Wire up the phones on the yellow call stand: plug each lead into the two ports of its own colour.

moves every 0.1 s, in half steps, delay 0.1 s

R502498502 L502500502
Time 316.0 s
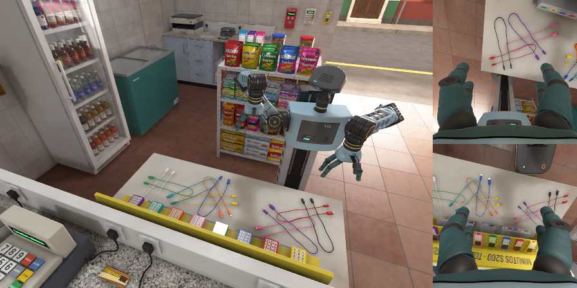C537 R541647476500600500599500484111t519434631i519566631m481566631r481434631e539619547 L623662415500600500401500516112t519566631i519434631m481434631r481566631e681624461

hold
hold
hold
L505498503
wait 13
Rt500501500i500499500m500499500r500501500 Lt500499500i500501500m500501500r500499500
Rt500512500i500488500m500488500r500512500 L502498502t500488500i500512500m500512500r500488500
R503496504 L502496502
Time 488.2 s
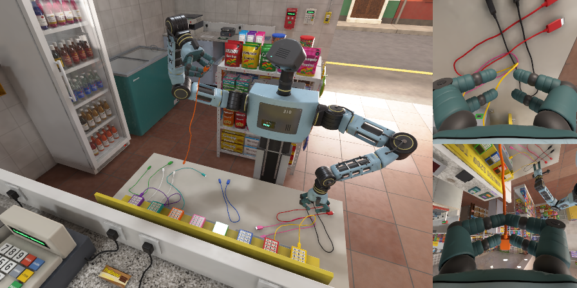C537 R489579458547567442578500563000t519496606i519505606m481514606r481488607e459614515 L614729422500600500594500465022t519519609i519481609m481481610r481518610e683641430

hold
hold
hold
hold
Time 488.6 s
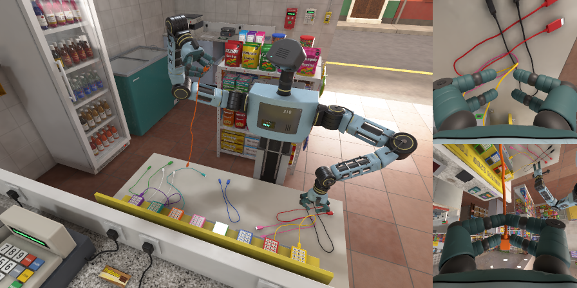C537 R489579458547567442578500563000t519496606i519505606m481514606r481488607e459614515 L614729422500600500594500465022t519519609i519481609m481481610r481518610e683641430

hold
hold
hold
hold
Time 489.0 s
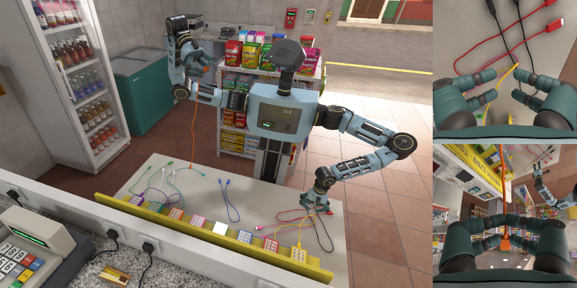C537 R489579458547567442578500563000t519496606i519505606m481514606r481488607e459614515 L614729422500600500594500465022t519519609i519481609m481481610r481518610e683641430

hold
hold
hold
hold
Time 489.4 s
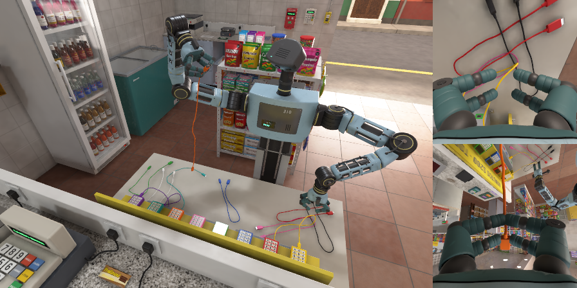C537 R489579458547567442578500563000t519496606i519505606m481514606r481488607e459614515 L614729422500600500594500465022t519519609i519481609m481481610r481518610e683641430

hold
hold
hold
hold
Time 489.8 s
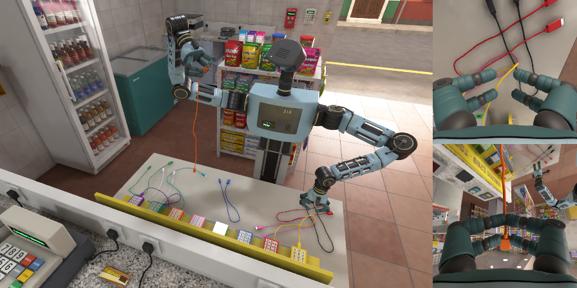C537 R489579458547567442578500563000t519496606i519505606m481514606r481488607e459614515 L614729422500600500594500465022t519519609i519481609m481481610r481518610e683641430

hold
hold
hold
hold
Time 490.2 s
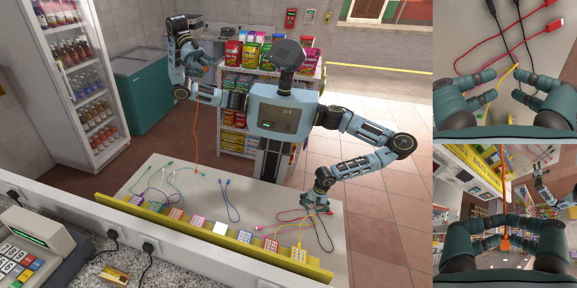C537 R489579458547567442578500563000t519496606i519505606m481514606r481488607e459614515 L614729422500600500594500465022t519519609i519481609m481481610r481518610e683641430

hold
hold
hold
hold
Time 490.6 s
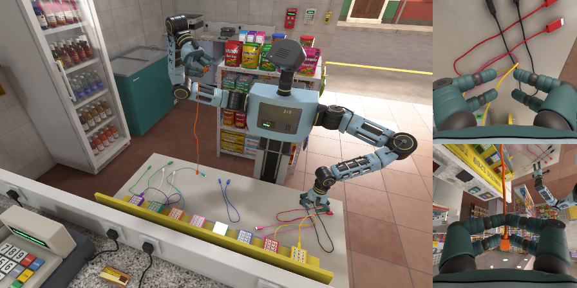C537 R489579458547567442578500563000t519496606i519505606m481514606r481488607e459614515 L614729422500600500594500465022t519519609i519481609m481481610r481518610e683641430

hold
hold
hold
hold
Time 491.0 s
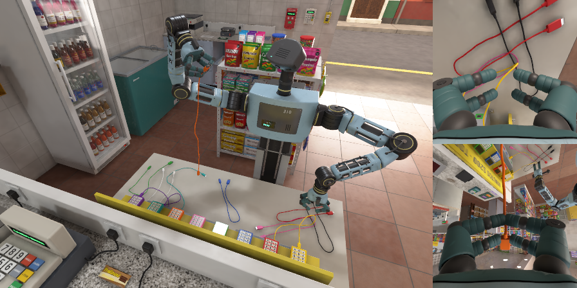C537 R489579458547567442578500563000t519496606i519505606m481514606r481488607e459614515 L614729422500600500594500465022t519519609i519481609m481481610r481518610e683641430

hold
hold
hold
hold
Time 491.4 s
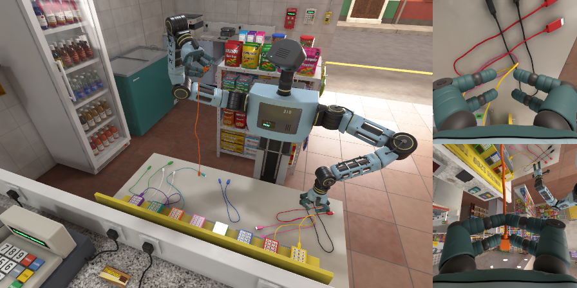C537 R489579458547567442578500563000t519496606i519505606m481513606r481488607e459614515 L614729422500600500594500465022t519519609i519481609m481481610r481518610e683641430

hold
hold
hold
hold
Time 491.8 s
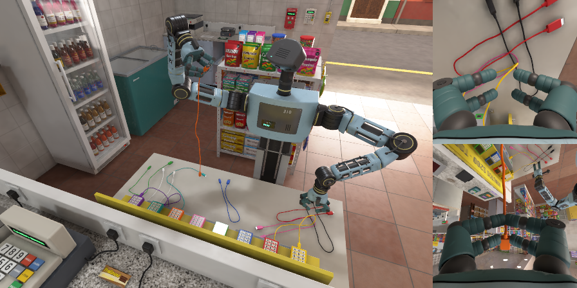C537 R489579458547567442578500563000t519496606i519505606m481514606r481488607e459614515 L614729422500600500594500465022t519519609i519481609m481481610r481518610e683641430

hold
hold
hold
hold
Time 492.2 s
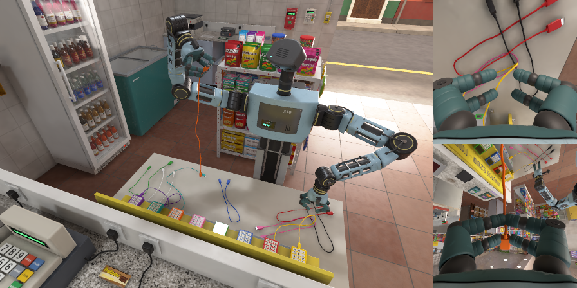C537 R489579458547567442578500563000t519496606i519505606m481514606r481488607e459614515 L614729422500600500594500465022t519519609i519481609m481481610r481518610e683641430

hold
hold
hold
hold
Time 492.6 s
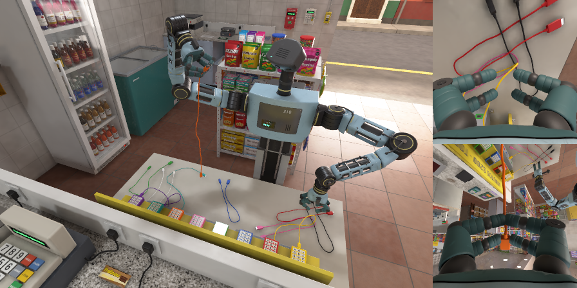C537 R489579458547567442578500563000t519496606i519505606m481514606r481488607e459614515 L614729422500600500594500465022t519519609i519481609m481481610r481518610e683641430

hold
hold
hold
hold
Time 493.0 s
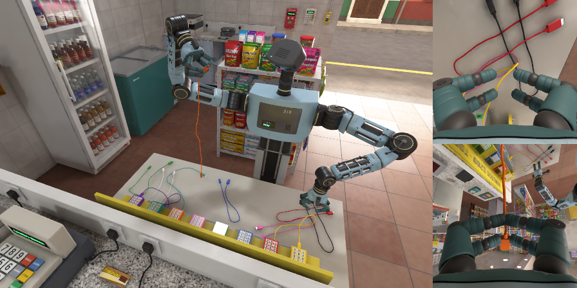C537 R489579458547567442578500563000t519496606i519505606m481514606r481488607e459614515 L614729422500600500594500465022t519519609i519481609m481481610r481518610e683641430

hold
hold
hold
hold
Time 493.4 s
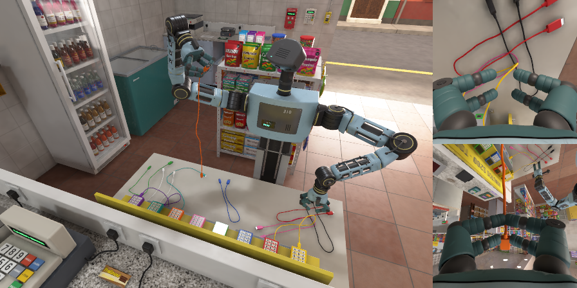C537 R489579458547567442578500563000t519496606i519505606m481513606r481488607e459614515 L614729422500600500594500465022t519519609i519481609m481481610r481518610e683641430

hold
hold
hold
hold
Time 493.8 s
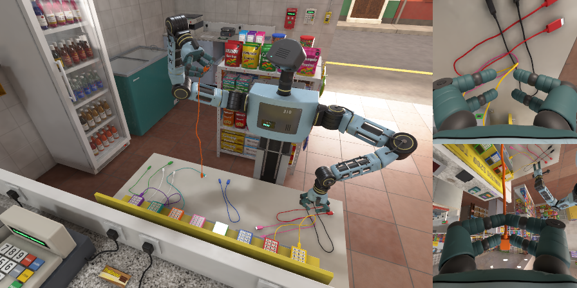C537 R489579458547567442578500563000t519496606i519505606m481514606r481488607e459614515 L614729422500600500594500465022t519519609i519481609m481481610r481518610e683641430

R501500504
R491506518498502498500
R478512535497504496500
R459522556495508497500
R443530575495510497500
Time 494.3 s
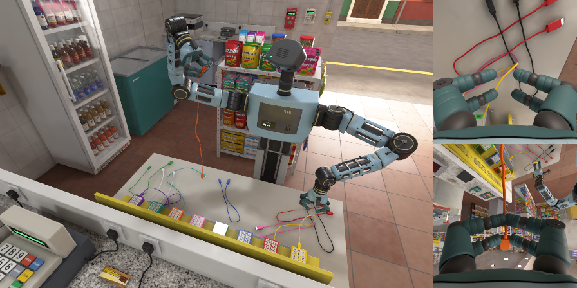C537 R486581462546566441579500562000t519496606i519505606m481514606r481488607e458617519 L615729422500600500594500465022t519519609i519481609m481481610r481518610e683641430

R426540597493512495500
R415548613493514493500
R408550622493516493500
R408550622493516495500
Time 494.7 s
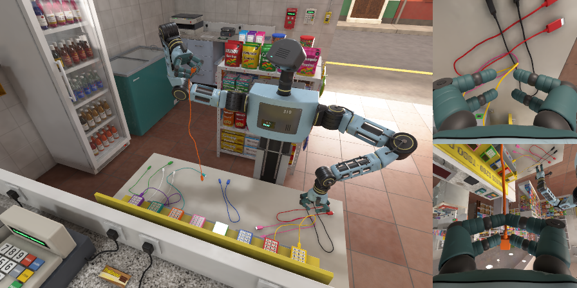C537 R472588478544561434583500555000t519496606i519505606m481514606r481488607e458626538 L614729422500600500594500465022t519519609i519481609m481481610r481518610e683641431

R420546610493514497500
R434540593493512497500
R450530570
R464520549498506498500
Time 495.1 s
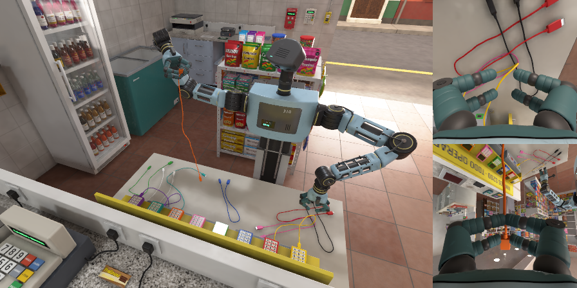C537 R461594493541557429587500550000t519496606i519505606m481514606r481488607e462631551 L614729422500600500594500465022t519519609i519481609m481481610r481518610e683641430

R479512530
R491506516
R497502509
hold
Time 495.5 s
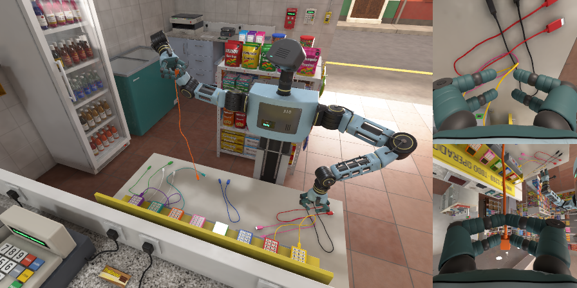C537 R457596498540556428588499548000t519496606i519505606m481513606r481488607e465633556 L614729422500600500594500465022t519519609i519481609m481481610r481518610e682641430

hold
hold
hold
hold
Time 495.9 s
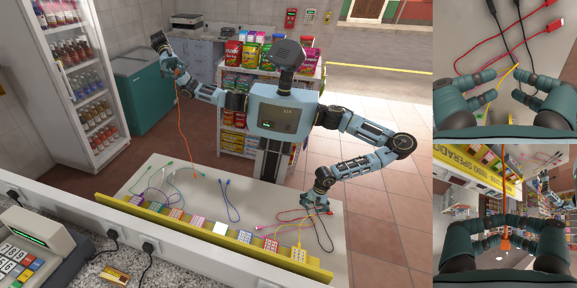C537 R457596498540557428588500548000t519496606i519505606m481513606r481488607e465633556 L614729422500600500594500465022t519519609i519481609m481481610r481518610e682641430

R504498501
R506498501
hold
hold
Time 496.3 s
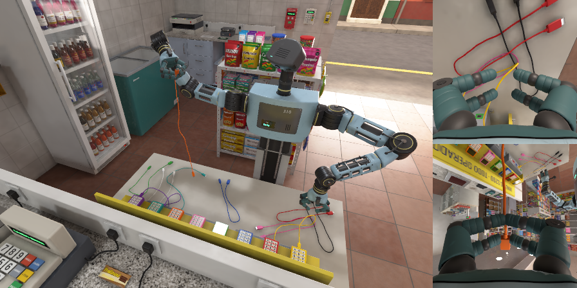C537 R457596498540557428588500548000t519496606i519505606m481514606r481488607e465633556 L614729422500600500594500465022t519519609i519481609m481481610r481518610e682641430

hold
hold
hold
hold
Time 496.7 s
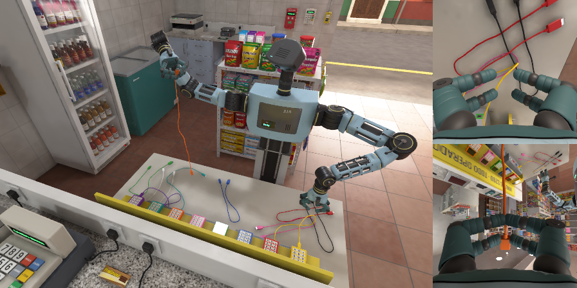C537 R457596498540557428588500548000t519496606i519505606m481514606r481488607e465633556 L614729422500600500594500465022t519519609i519481609m481481610r481518610e682641430

hold
hold
hold
hold
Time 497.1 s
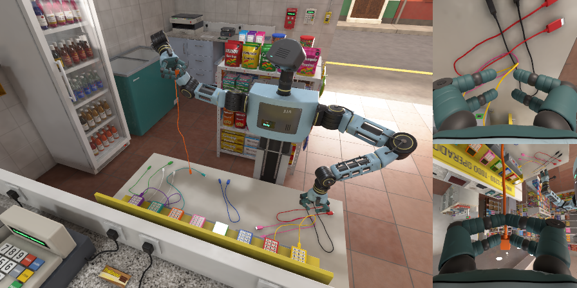C537 R457596498540557428588500548000t519496606i519505606m481514606r481488607e465633556 L614729422500600500594500465022t519519609i519481609m481481610r481518610e682641430

R504522501505500503500
R506552501510500508500e518518531
R513594496519500513500e534530551 Le503504504
R522626488525502516500
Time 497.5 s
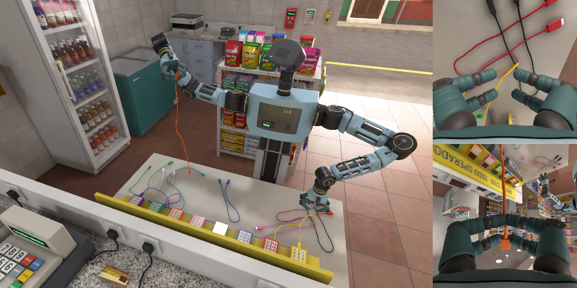C537 R457603497538561430588500548000t519496606i519505606m481513606r481488607e467635560 L614729422500600500594500465022t519519609i519481609m481481610r481518610e683641431

R541652470531506517500
R557668453534510518500
R567674433536516518500
R567674419538520518500
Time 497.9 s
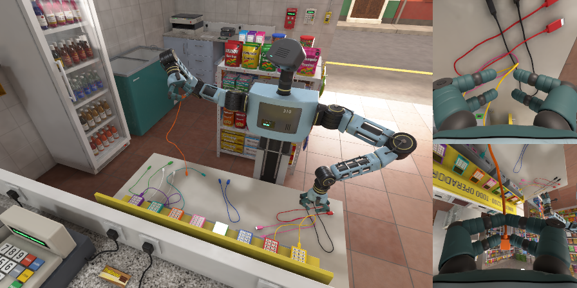C537 R464630491528576441590500543000t519496606i519505606m481513606r481488607e476641571 L614729422500600500594500465022t519519609i519481609m481481610r481518610e683641431

R542674409539524515500
R512676408539524515500
R478680421539526515500e458466461
R450682436537530514500e450472446 Le497494496
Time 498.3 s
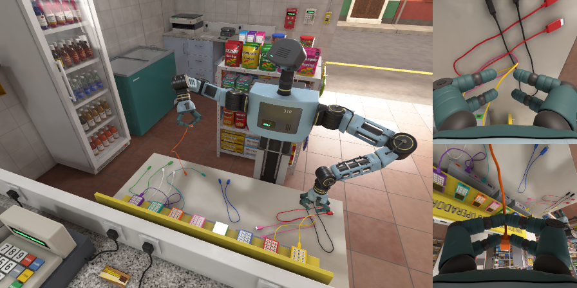C537 R468659476515589457595499531000t519496606i519505606m481513606r481488607e475636570 L615729422500600500594500465022t519519609i519481609m481481610r481518610e683641431

R425680455535536512500
R409676470532540510500
R397676480532544506500
R392676487529548505500
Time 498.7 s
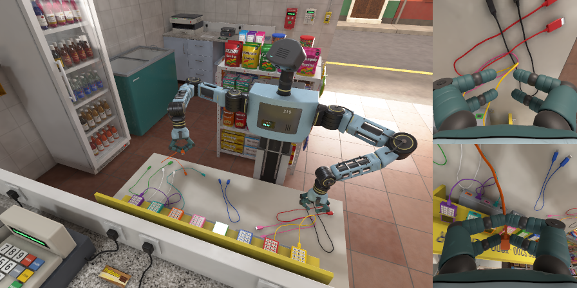C537 R456684470505596471599499514000t519496606i519505606m481513606r481488607e469634562 L614729422500600500594500465022t519519609i519481609m481481610r481518610e682641430

R392676485527550505500
R396678484523552506500
R404682477521554504500
R415682471517552505500
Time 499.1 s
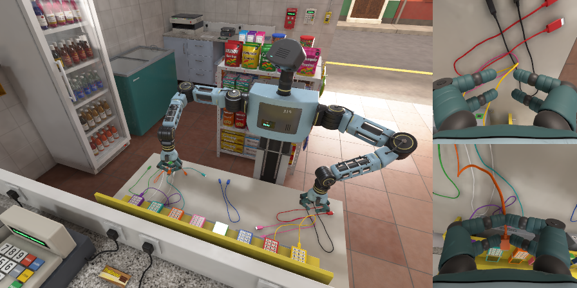C537 R437717467499599488599499483000t519496606i519505606m481513606r481488607e459637543 L614729422500600500594500465022t519519609i519481609m481481610r481518610e682640430

R430670462511540504500e475556362
R443650453507524505500e490562368
R457614455e503554392
R472578460e507548415
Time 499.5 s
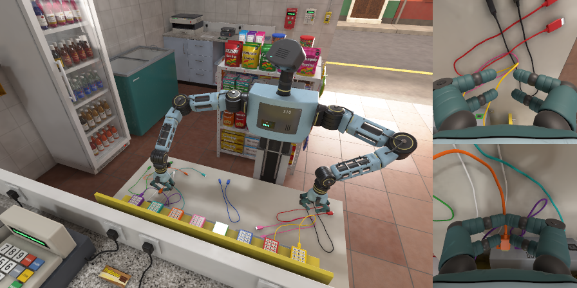C537 R426743461497600494594501467000t519496606i519505606m481513606r481488607e456646522 L614729422500600500594500465022t519519609i519481609m481481610r481518610e683641430

R487546474e510530452
R495524485e504518469
hold
hold
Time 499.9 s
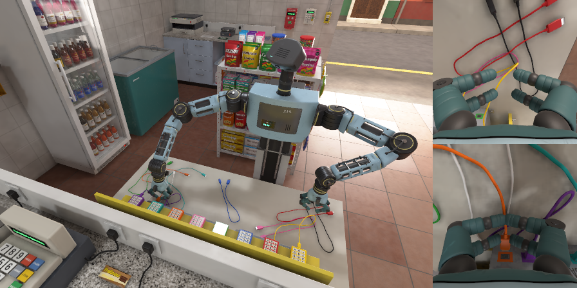C537 R425749457496600494594502466000t519496606i519505606m481513606r481488607e457650516 L614729422500600500594500465022t519519609i519481609m481481610r481518610e683640430

hold
R500498500
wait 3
R501498496498502500500
R500498490
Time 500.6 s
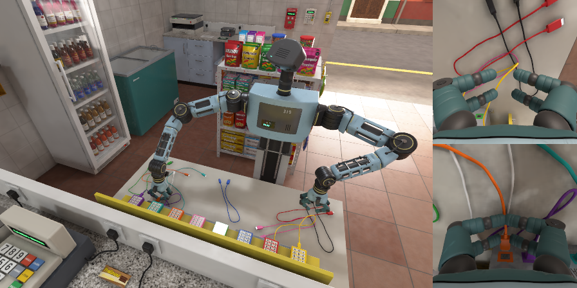C537 R424749457495600494594502466000t519496606i519505606m481513606r481488607e457650516 L614729422500600500594500465022t519519609i519481609m481481610r481518610e683640430

R496498480
R493498473
R491498475
R492498479500500500500
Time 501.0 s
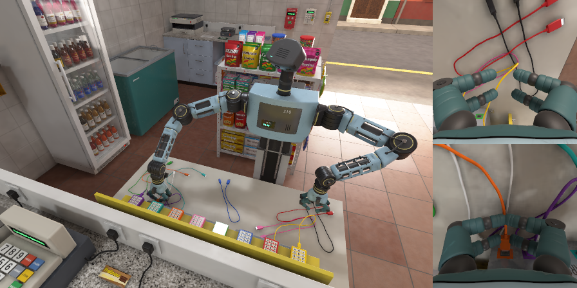C537 R423749453495600493594502465000t519496606i519505606m481513606r481488607e457651512 L614729422500600500594500465022t519519609i519481609m481481610r481518610e683640430

R495498485
R495498485
R495498485
R494498481
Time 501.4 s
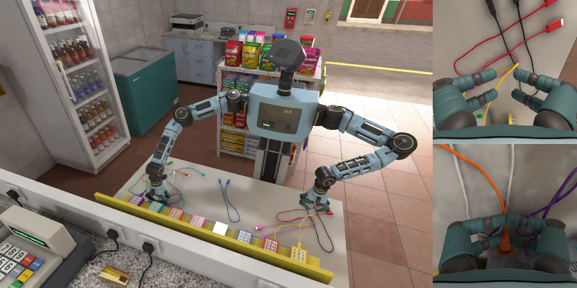C537 R422749451496600493594502465000t519496606i519505606m481514606r481488607e458652509 L614729422500600500594500465022t519519609i519481609m481481610r481518610e682640430

R494498479
R494498479
R495498485
R495498485
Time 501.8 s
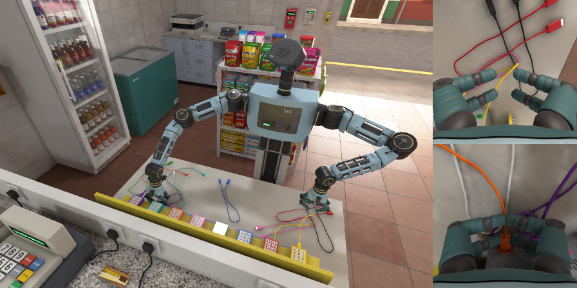C537 R422749450495600493594502465000t519496606i519505606m481514606r481488607e459653508 L615729423500600500594500465022t519519609i519481609m481481610r481518610e682640430

hold
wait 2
R499498494
R500498502i500481480
R502498502t500507493i500487487m500483487r500517486
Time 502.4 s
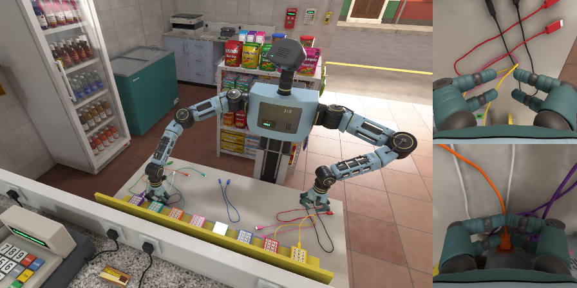C537 R422749450495600493594502465000t519496606i519505606m481514606r481488607e459653508 L615729423500600500594500465022t519519609i519481609m481481610r481518610e682640430

R502498502t500496500i500501498m500494497r500505497
Rt500487502i500512502m500504502r500495501
Rt500486503i500514503m500505502r500494502
Rt500487503i500514503m500505502r500494502
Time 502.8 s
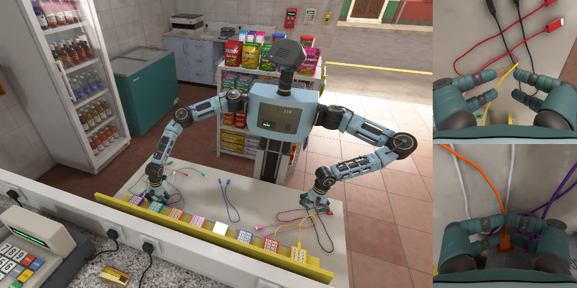C537 R422749450495600493594502465005t519488607i519510607m481515607r481485608e458653509 L614729422500600500594500465022t519519609i519481609m481481610r481518610e682640430

Rt500495501i500507502m500504502r500495502
Ri500502500
R503498504t500501500i500499500
R506496509t500501500
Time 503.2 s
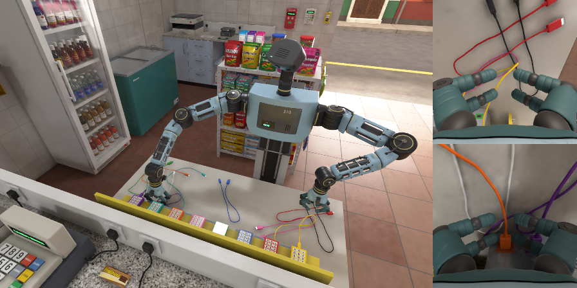C537 R422749450496600493594502465023t519480609i519520609m481518609r481480610e458653509 L614729422500600500594500465022t519519609i519481609m481481610r481518610e683640430

R509494517t500498500i500502500m500504501r500497500
R511490526t500498500m500505501
R515488536t500495501i500506501m500508501r500495500
R518486543t500496500i500505500m500505500r500497499
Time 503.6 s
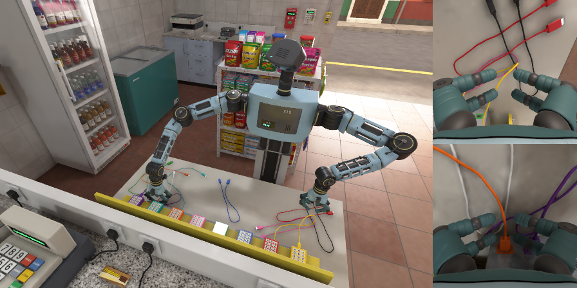C537 R423748452495600493594502465025t519479609i519521609m481522610r481477610e457651513 L614729422500600500594500465022t519519609i519481609m481481610r481518610e683640430

R521486549t500495501i500505501m500503500r500497500
R522488553i500503501m500501501r500498501
R522490555t500497502i500503502m500502502r500497502
R522492555t500497503i500503503r500497503
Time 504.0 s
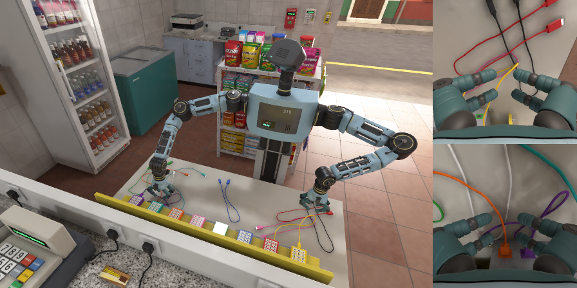C537 R426746460495600493594502465035t519474610i519526610m481526610r481474610e456647522 L614729422500600500594500465022t519519609i519481609m481481610r481518610e683640430

R522494555t500496504i500504504m500504504r500496504
R521492551t500495504i500505504m500505504r500495504
R518490545i500504503
R515480540
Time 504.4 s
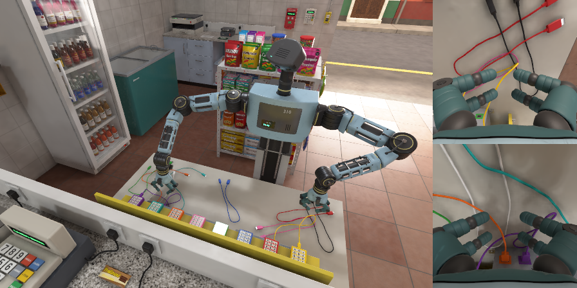C537 R429745469495600493594502465044t519469615i519530614m481530614r481470614e456644530 L614729422500600500594500465022t519519609i519481609m481481610r481518610e682640430

R514468534
R513446528
R513426526
R510410523
